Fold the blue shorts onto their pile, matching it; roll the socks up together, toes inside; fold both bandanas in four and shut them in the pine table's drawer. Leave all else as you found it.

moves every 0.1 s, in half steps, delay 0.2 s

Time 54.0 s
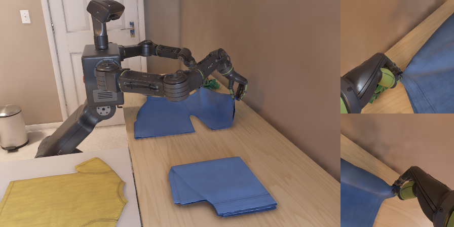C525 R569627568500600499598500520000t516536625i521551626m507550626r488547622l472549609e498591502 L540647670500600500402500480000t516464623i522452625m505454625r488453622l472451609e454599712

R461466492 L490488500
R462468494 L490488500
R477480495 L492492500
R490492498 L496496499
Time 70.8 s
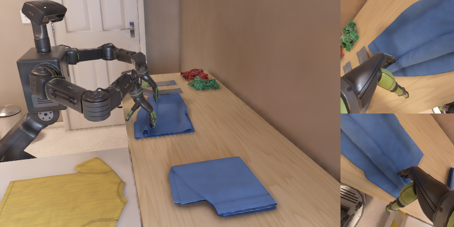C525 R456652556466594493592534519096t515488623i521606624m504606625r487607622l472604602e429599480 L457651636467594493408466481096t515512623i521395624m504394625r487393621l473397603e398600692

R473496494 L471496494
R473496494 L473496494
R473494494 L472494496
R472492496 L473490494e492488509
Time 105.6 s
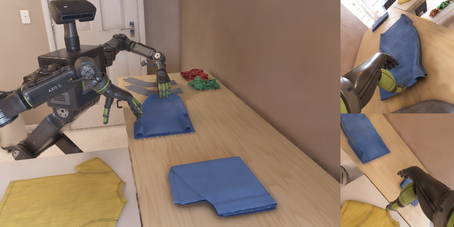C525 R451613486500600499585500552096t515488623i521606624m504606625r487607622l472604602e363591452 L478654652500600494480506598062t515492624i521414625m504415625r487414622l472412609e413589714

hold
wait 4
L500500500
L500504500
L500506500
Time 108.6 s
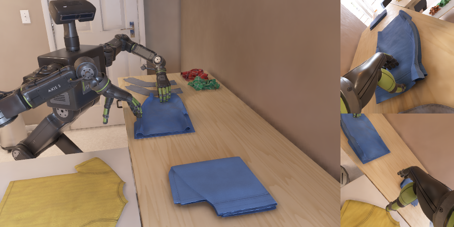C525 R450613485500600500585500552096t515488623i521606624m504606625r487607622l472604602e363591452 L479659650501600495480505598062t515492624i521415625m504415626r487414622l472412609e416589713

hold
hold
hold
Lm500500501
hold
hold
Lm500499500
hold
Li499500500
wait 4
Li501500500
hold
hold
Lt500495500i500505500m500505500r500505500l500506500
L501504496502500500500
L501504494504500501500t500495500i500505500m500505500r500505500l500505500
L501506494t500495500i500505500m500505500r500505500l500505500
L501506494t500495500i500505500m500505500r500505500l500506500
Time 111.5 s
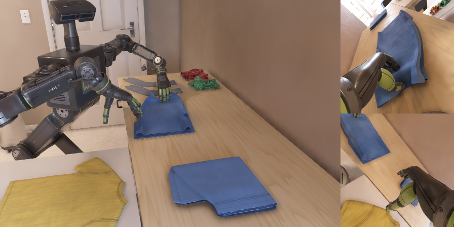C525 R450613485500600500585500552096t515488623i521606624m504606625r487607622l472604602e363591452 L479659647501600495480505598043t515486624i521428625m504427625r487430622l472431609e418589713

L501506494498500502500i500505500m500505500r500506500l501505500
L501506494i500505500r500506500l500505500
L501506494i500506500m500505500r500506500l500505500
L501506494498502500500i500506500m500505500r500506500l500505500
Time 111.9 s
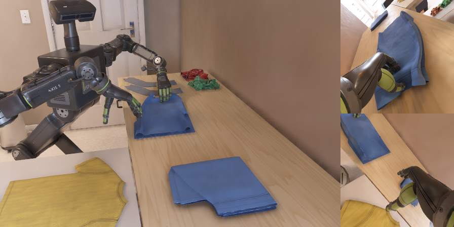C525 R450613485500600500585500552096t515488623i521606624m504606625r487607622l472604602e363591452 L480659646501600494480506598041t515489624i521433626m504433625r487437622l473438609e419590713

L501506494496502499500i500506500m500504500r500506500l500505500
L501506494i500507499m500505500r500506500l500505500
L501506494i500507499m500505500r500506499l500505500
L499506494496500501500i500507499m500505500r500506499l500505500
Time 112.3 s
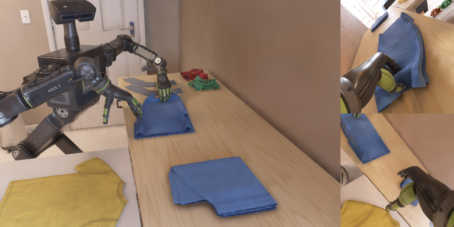C525 R450613485500600500585500552096t515488623i521606624m504606625r487607622l472604602e363591452 L480658645501600492480508598036t515489624i521439626m504438625r487444622l472444609e419590713

L499504494m500505500r500506500l500505500
L501506494496500499500i500505500m500505500
Li500505500m500505500
L498504498i500505500m500505500
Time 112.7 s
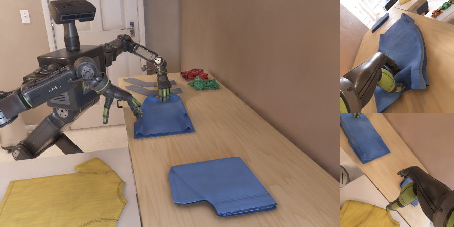C525 R450613485500600500585500552096t515488623i521606624m504606625r487607622l472604602e363591452 L480658644501600491480509598030t514490624i521446625m504444625r487451622l472450609e420590713

Li500505499m500505500
L500506500m500506500
Lt501483499i499504498m500503498
Lt502468495i498511495m500506496
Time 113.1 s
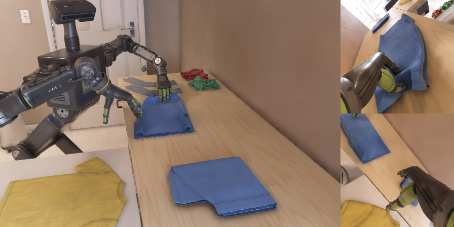C525 R450613485500600500585500552096t515488623i521606624m504606625r487607622l472604602e363591452 L480658643502599490480510598025t514490624i522451625m504449626r487453622l472452609e420590713

Lt504457489i498517492m501509495
Lt504460486i498518491m501511495
Lt504463486i498518490m501512495
Li498518490m501512494
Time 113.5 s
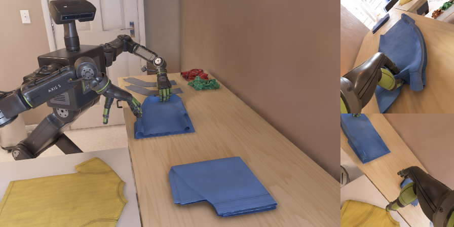C525 R450613485500600500585500552096t515488623i521606624m504606625r487607622l472604602e363591452 L480658643502599490481510598007t515475624i520454624m504451625r487453622l472452609e420590713

Lt504463485m501512494
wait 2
Lt503463485i497519490
hold
L501494496
L502476488502498502500
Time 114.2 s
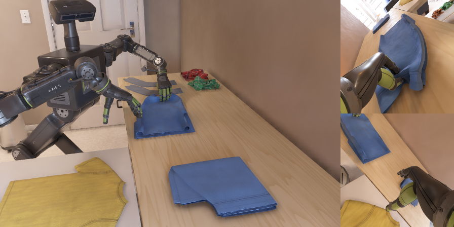C525 R450613485500600500585500552096t515488623i521606624m504606625r487607622l472604602e363591452 L480658643502599490481510598005t516473624i521453625m505452626r487453622l472452609e420590713

L504464480504498503500
L503454476
L506450473504500501500
L507450469
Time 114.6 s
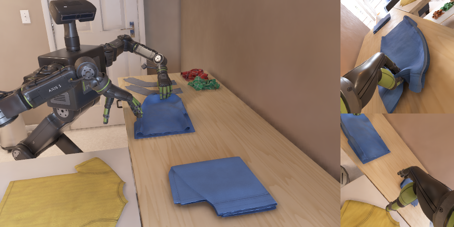C525 R451613486500600499585500552096t515488623i521606624m504606625r487607622l472604602e363591452 L481651640501600492480508598004t516472624i521452625m505452626r487453622l472452609e421590713

L507452467504500501500
L507454467
L507454467504500501500
L508456463506500501500
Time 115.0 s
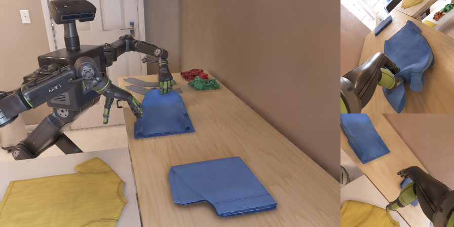C525 R451613485500600499585500552096t515488623i521606624m504606625r487607622l472604602e363591452 L482643634500600494480506598004t516472624i521452625m505452626r487453622l472452609e424590712

L508458461508500502500
L509460459508500502500
L509460459508500502500
L511462459508500502500
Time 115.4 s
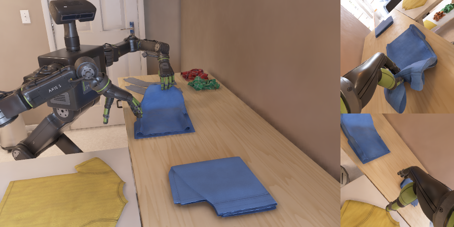C525 R451613485500600499585500552096t515488623i521606624m504606625r487607622l472604602e363591452 L483634627500600499479501598004t516472624i521452625m505452626r487453622l472452609e433591709

L509464457508500502500
L509466455508500502500
L508468453508500502500
L510472453508500502500
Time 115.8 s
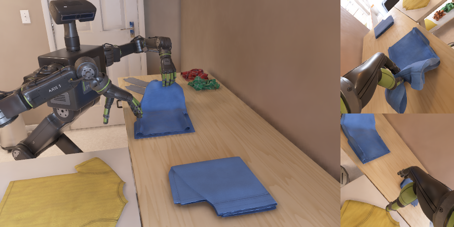C525 R451613485500600499585500552096t515488623i521606624m504606625r487607622l472604602e363591452 L486625617498600505479495598004t516472624i521452625m505452626r487453622l472452609e448592701

L510474451508500502500e555484454
L508474451510500502500
L509476449510500502500
L509478449510502502500
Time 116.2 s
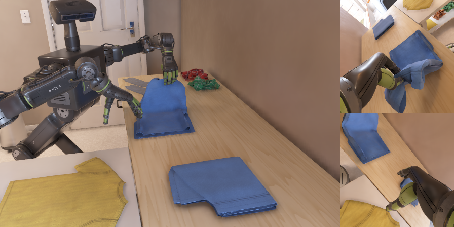C525 R451614485500600499585500552096t515488623i521606624m504606625r487607622l472604602e363591452 L488620608497599510479489597004t516472624i521452625m505452626r487453622l472452609e457590695

L511482449510502500500
L511486447510500500500
L507490455508500502500
L503494476504500501500
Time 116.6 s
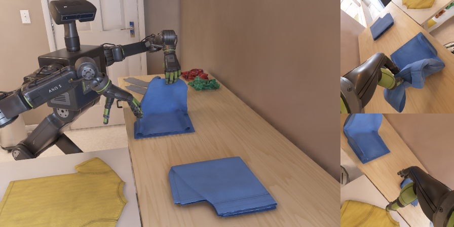C525 R451614485500600500585500552096t515488623i521606624m504606625r487607622l472604602e363591452 L490616597496598518480482596004t516472624i521452625m505452626r487453622l472452609e468587682

L499496496
hold
hold
hold
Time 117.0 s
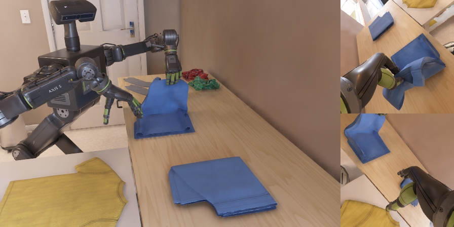C525 R451614485500600500585500552096t515488623i521606624m504606625r487607622l472604602e363591452 L491616592495598521480479596004t516472624i521452625m505452626r487453622l472452609e473585675

hold
L499498504
hold
hold
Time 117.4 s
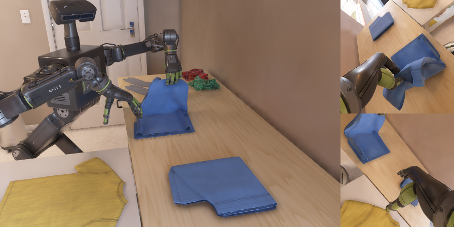C525 R451614485500600500585500552096t515488623i521606624m504606625r487607622l472604602e363591452 L491616592495598520480479596004t516472624i521452625m505452626r487453622l472452609e473585675

hold
hold
hold
hold
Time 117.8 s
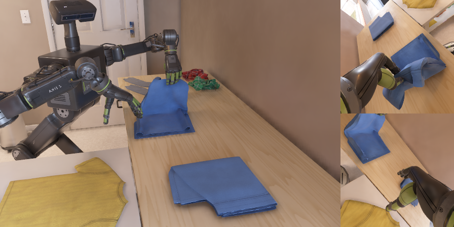C525 R451614485500600500585500552096t515488623i521606624m504606625r487607622l472604602e363591452 L491616592495598520480479596004t516472624i521452625m505452626r487453622l472452609e473585676

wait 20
L500502482508500502500
L504510462514500503500
L506514452518500502500
L506516452518500502500
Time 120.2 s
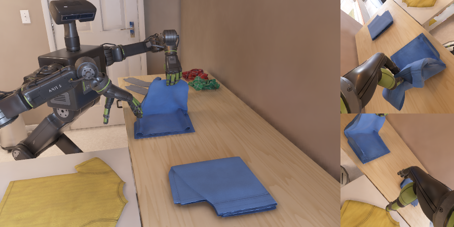C525 R451613485500600499585500552096t515488623i521606624m504606625r487607622l472604602e363591452 L491616590494597524480476595004t516472624i521452625m505452626r487453622l472452609e474585673

L505516454516502501500
L505518458516500503500
L506520460518500504500e516488434
L506522460516500501500
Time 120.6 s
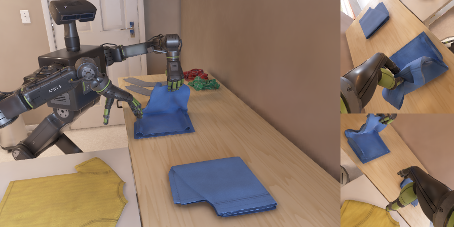C525 R451614485500600500585500552096t515488623i521606624m504606625r487607622l472604602e363591452 L493620580492593536481463591004t516472624i521452625m505453625r487453622l472452609e480583659

L506524460516502501500
L506526460516502503500
L506526462516500503500
L505526464516500501500
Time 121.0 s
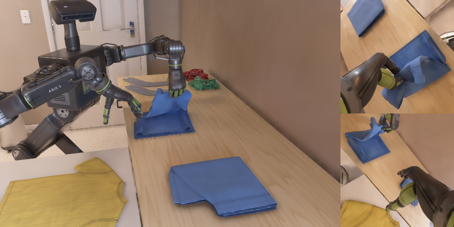C525 R451614485500600500585500552096t515488623i521606624m504606625r487607622l472604602e363591452 L494625571490588547483452586004t516472624i521452625m505453625r487453622l472452609e483582645

L505530466516500501500
L505530466516500501500
L505532468516500503500
L505534468516500503500
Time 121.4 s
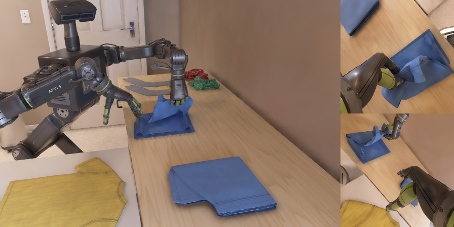C525 R451614485500600500585500552096t515488623i521606624m504606625r487607622l472604602e363591452 L496632564488581558484441579004t516472624i521452625m505453625r487453622l472452609e484583630

L506534471514500503500
L506534473514500501500
L503536474514500501500
L503538474514502503500
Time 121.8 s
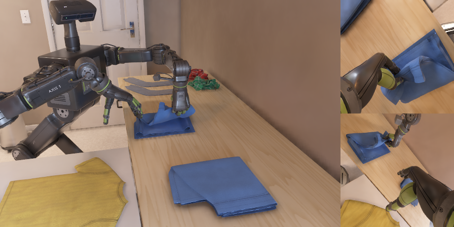C525 R451614485500600500585500552096t515488623i521606624m504606625r487607622l472604602e363591452 L497639557486573566485432572004t516472624i521452625m505453625r487453622l472452609e482587616

L505538475514502503500
L503536476512500500500
L501520486506500499500
hold
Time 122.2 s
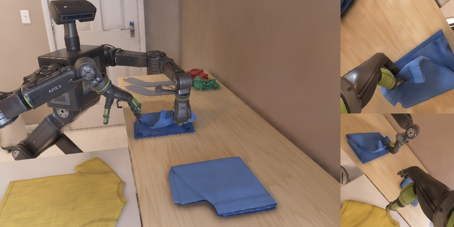C525 R451614485500600500585500552096t515488623i521606624m504606625r487607622l472604602e363591452 L499648551485565574487424564004t516472624i521452625m505453625r487453622l472452609e477592602

hold
hold
hold
hold
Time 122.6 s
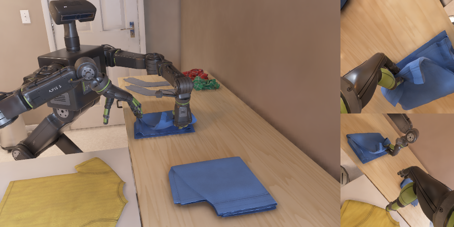C525 R451614485500600500585500552096t515488623i521606624m504606625r487607622l472604602e363591452 L499650550485564575487423563004t516472624i521452625m505453625r487453622l472452609e475594597

hold
L497496504
hold
hold
hold
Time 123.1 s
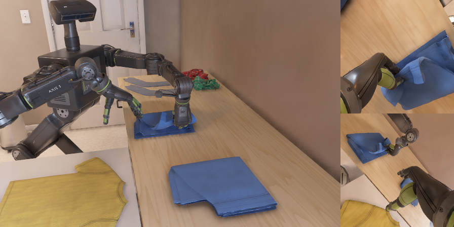C525 R451614485500600500585500552096t515488623i521606624m504606625r487607622l472604602e363591452 L499649550485564575487423563004t516472624i521452625m505453625r487453622l472452609e475594597

hold
L498498502
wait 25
L500496502490500498500t503466486i498517491m500508495r500498500l500498501
L500496500482500496500t501485495i500497500m499491500r499487502l496486503
L500494502478500496500t499513501i501470503m498471502r497464502l497467502e521490545
L498494500476500497500t499527501i500456500m499462500r498459499l501461498
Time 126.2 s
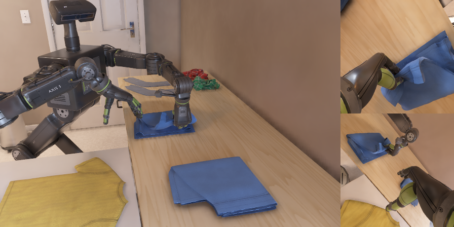C525 R451614485500600500585500552096t515488623i521606624m504606625r487607622l472604602e363591452 L499649549485566573487425565004t516471624i521452625m505452625r487452622l472451610e476593599

L498494498476498497500t499532501i499464498m500469499r501472498
L498496498477498495500t500519499m501484498r503488498
L500496500477500495500t500506499i500496499m500492499r502496499l501494498
L500496500477500495500
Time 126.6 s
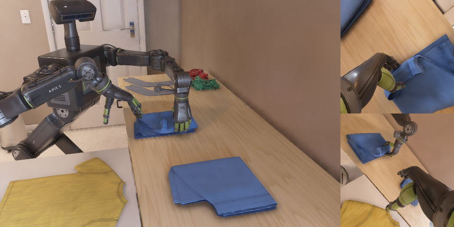C525 R451614485500600500585500552096t515488623i521606624m504606625r487607622l472604602e363591452 L499649548487578561484438577064t515493625i521412626m504415626r485412623l471412610e480592609

L500496500478500496500m500498500
L500494500478500496500i500501500
L500496500477500495500
L500496502476500497500
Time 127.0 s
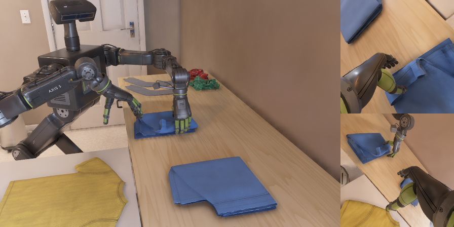C525 R451614485500600500585500552096t515488623i521606624m504606625r487607622l472604602e363591452 L499649547491589545482454587076t515499624i521407625m504408625r487408622l472407608e483594621

L500494502476500497500
L500494500478500496500e503506535
L498494500478500496500
L498494500477500495500
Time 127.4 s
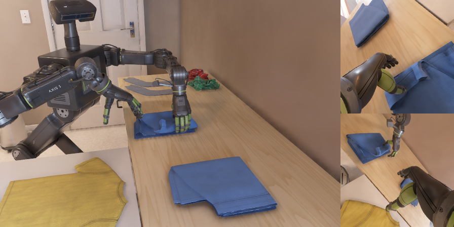C525 R451614485500600500585500552096t515488623i521606624m504606625r487607622l472604602e363591452 L499648546493595531481468593076t515499624i521408625m504408625r487408622l472406608e484596628

L500494502477500495500
L500494500477500495500
L500494500477500495500
L500494500477500495500
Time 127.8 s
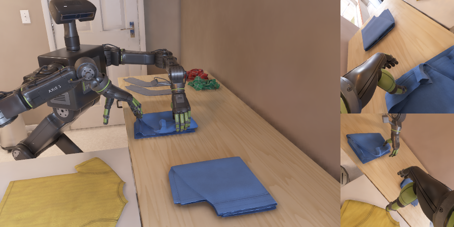C525 R451614485500600500585500552096t515488623i521606624m504606625r487607622l472604602e363590452 L499647545497599515480485597076t515499624i521408625m504408625r487408622l472406608e484598636

L500494500477498495500
L498494500478498496500
L498494500488500498500
hold
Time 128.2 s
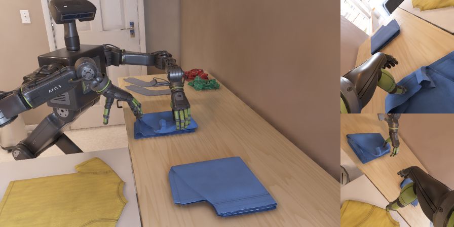C525 R451614485500600500585500552096t515488623i521606624m504606625r487607622l472604602e363590452 L500646544501600497479503598076t515499624i521408625m504408625r487408622l472406608e483602644

L500498502
hold
hold
hold
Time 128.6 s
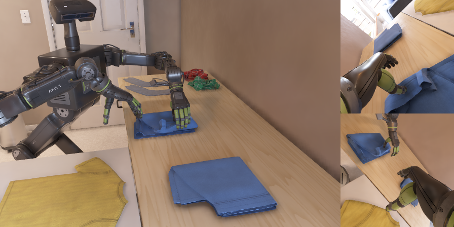C525 R451614485500600500585500552096t515488623i521606624m504606625r487607622l472604602e363590452 L500646543502600492480508598076t515499624i521408625m504408625r487408622l472406608e483603646

L500498502498500500500
hold
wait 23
L499484516492500498500t500511500i500489500m500489500r500489500l500492496
L499470533482500496500t500513499m500486500r500488500l500489495
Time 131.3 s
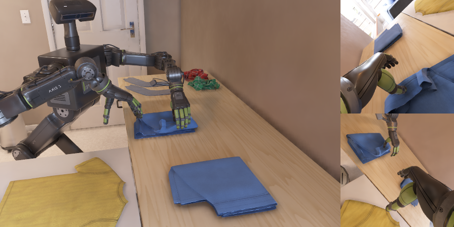C525 R451614485500600500585500552096t515488623i521606624m504606625r487607622l472604602e363590452 L500646543502600492480509598076t515499624i521408625m504408625r487408622l472406608e483603646

L499468543477500495500
L499472545474502497500t500504499i500496499r500494500e479510573
L499482543472502496500e476512568
L500494541475500495500t500501500
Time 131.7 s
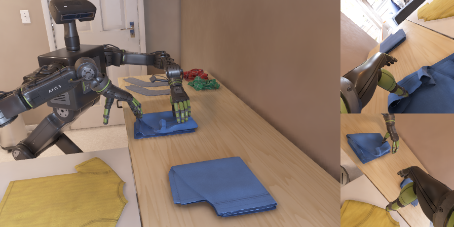C525 R451614485500600500585500552096t515488623i521606624m504606625r487607622l472604602e363591452 L500640550505597476481524595096t515511623i521397625m504394625r487395622l472396602e480605659

L498504538478500496500
L497508536480500498500
L497514532478500497500
L497520526477500495500
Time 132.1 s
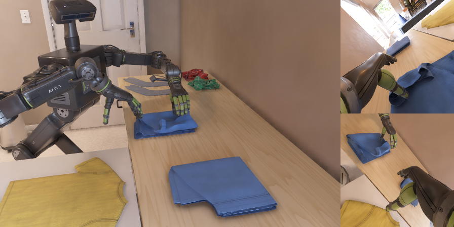C525 R451614485500600500585500552096t515488623i521606624m504606625r487607622l472604602e363591452 L500640557508592462482539590096t515512623i521396625m504394625r487393622l472396602e475608669

L499524514
L500528502
L499528494
L500528488500500500500
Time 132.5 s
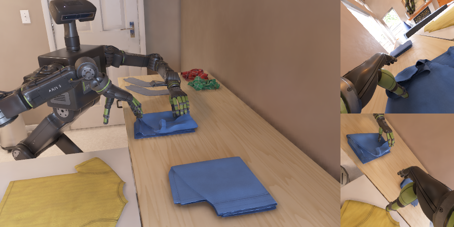C525 R451614485500600500585500552096t515488623i521606624m504606625r487607622l472604602e363591452 L500644561510586451483550585096t515512623i521396625m504394625r487393622l472396602e469612677

L503518478
L505510468
L506502462
L506500462
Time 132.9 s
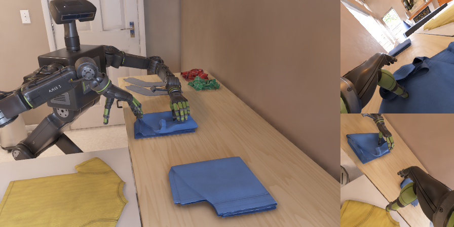C525 R451614485500600500585500552096t515488623i521606624m504606625r487607622l472604602e363591452 L501649557510586451483550585096t515512623i521396625m504394625r487393622l472396602e470615674

L506498460
L508498461
L508498461e516502462
L506498460t501498501e514502462
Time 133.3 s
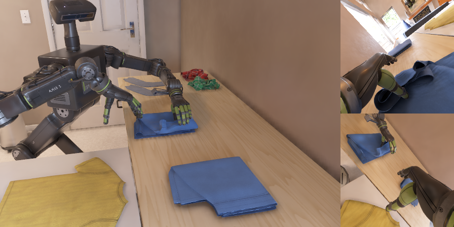C525 R451614485500600500585500552096t515488623i521606624m504606625r487607622l472604602e363591452 L502649548510587451483550585096t515514622i521396625m504394625r487393622l472396602e474618666

L506498460e512504462
L506498460t501497501
L506500460t500497501
L508500461
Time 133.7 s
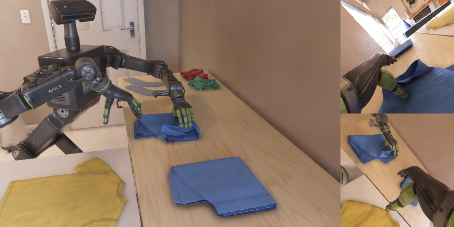C525 R451614485500600500585500552096t515488623i521606624m504606625r487607622l472604602e363591452 L504649539509587451483550585096t515514623i521396625m504394625r487393622l472396602e477618657

L508500461t500496501
L508500463
L508498463t499497501
L508498463
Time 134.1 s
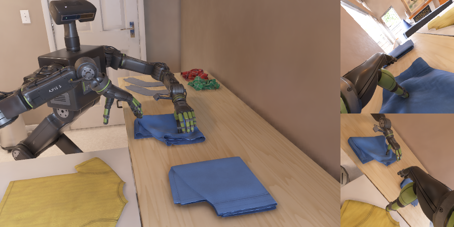C525 R451614485500600500585500552096t515488623i521606624m504606625r487607622l472604602e363591452 L506650530509587451482550585096t516512623i521396625m504394625r487393622l472396602e479619649

L506500460t499501500
L506500460
L506498462t500502500
L508496463
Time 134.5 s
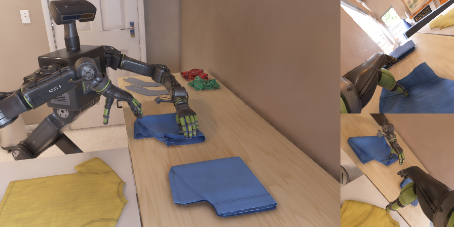C525 R451614485500600500585500552096t515488623i521606624m504606625r487607622l472604602e363591452 L508650522509587451483550585096t515511623i521396625m504394625r487393622l472396602e480620640

L508492463
L507484465
L506476471
L504470478e503480476
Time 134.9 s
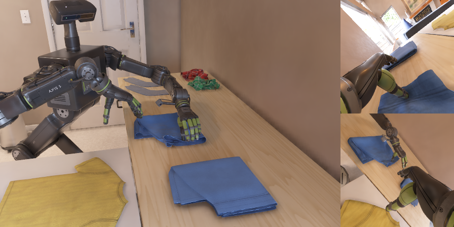C525 R451614485500600500585500552096t515488623i521606624m504606625r487607622l472604602e363591452 L509649513509587451482550585096t515513622i521396625m504394625r487393622l472396602e480619631

L502476490
hold
L498498502
hold
